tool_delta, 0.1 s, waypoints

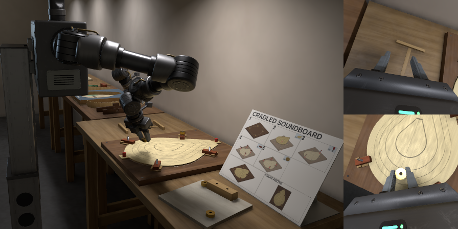R -102 485 1417, 26 84 47, 87 1 -49, 27. L -168 439 1949, 52 80 31, 52 0 -86, 56. Base. Camera 593, 1 26 97, 100 -4 0

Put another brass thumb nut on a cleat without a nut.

R512468507505500492473 L500501500500499500500 B500500501
